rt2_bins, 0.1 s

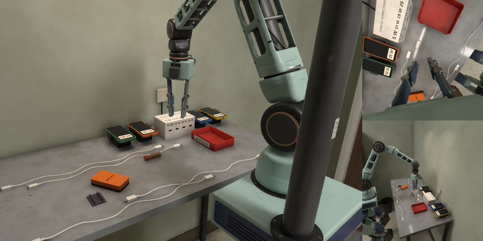R 506 -71 965, 0 0 -100, -85 -52 0, 32. Base. Camera -269 574 1316, 71 -61 -36, -64 -77 3

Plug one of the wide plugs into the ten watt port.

0 132 125 119 128 128 113 195 128 128 128
